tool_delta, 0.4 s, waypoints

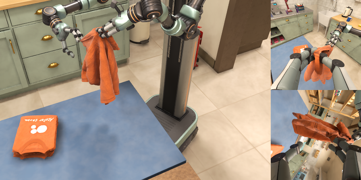R -268 820 1159, 61 25 -75, 46 -88 8, 72, tips 0 -44 146, 12 48 146, -12 43 146. L -127 647 1023, -80 56 20, 24 0 97, 0, tips 0 6 146, 12 -3 147, -12 -6 147. Base. Camera 1162, 0 68 73, 100 -1 0

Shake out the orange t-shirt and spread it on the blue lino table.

R506489501499499537485t500500500i500485499m500500500 L501499497500500500500t500470480i500524486m500524486 B500500500
